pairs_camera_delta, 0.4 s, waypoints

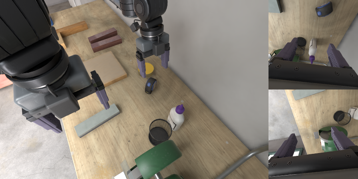R -111 49 292, 5 57 82, 87 -42 24, 94. L 72 -76 510, 14 71 69, 89 -40 22, 81. Camera 1478, -5 -56 -82

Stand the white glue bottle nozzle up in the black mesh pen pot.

R: position x=+0 y=+0 z=+0 rotation rx=+0.1 ry=+0.0 rz=+0.0 | L: position x=+71 y=+82 z=-47 rotation rx=-5.8 ry=+3.1 rz=-1.0 grip=-17
